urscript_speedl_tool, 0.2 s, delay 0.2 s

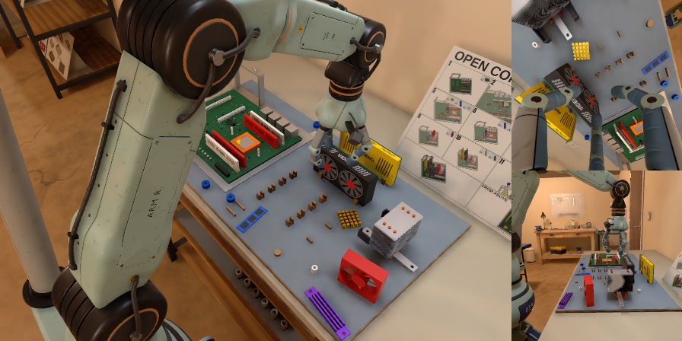R 138 577 604, -5 100 -4, -92 -3 40, 52, tips 0 -36 146, 29 16 146, -29 16 146. Base. Camera 726, -3 71 70, 100 4 0

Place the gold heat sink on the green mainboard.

speedl(in_tool([0.086, -0.098, 0.066, 0.07, -0.09, -1.06]), a=5)
rq_move(152)
set_thumb([0.000, 0.000, 0.000])
set_index([0.000, 0.000, 0.000])
set_middle([0.000, 0.000, 0.000])
set_base([0.000, 0.000, 0.00])
